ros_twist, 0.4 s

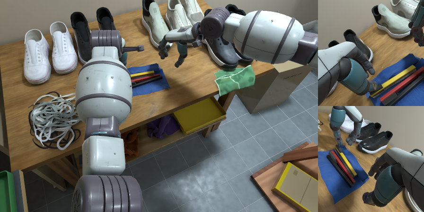R 894 -127 848, 1 16 -99, 90 42 8, 50, tips 22 23 153, 30 93 154, 6 94 154. L 947 69 847, 3 -6 -100, -97 26 -4, 17, tips 21 -39 153, 30 -77 154, 6 -77 154. Base. Camera 310 221 1495, 50 -25 -83, -43 -90 1

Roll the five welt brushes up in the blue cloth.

right_twist: {linear: {x: 0.000, y: 0.000, z: 0.000}, angular: {x: 0.00, y: 0.00, z: 0.00}}
right_gripper: {position: 0.051}
right_thumb: {thumb_x: 0.000, thumb_y: 0.000, thumb_z: 0.000}
right_index: {index_x: 0.000, index_y: 0.000, index_z: 0.000}
right_middle: {middle_x: 0.000, middle_y: 0.000, middle_z: 0.000}
left_twist: {linear: {x: 0.004, y: -0.002, z: 0.004}, angular: {x: -0.02, y: -0.01, z: -0.02}}
left_gripper: {position: 0.017}
left_thumb: {thumb_x: 0.000, thumb_y: 0.000, thumb_z: 0.000}
left_index: {index_x: 0.000, index_y: 0.000, index_z: 0.000}
left_middle: {middle_x: 0.000, middle_y: 0.000, middle_z: 0.000}
cmd_vel: {linear: {x: 0.000, y: 0.000}, angular: {z: 0.000}}
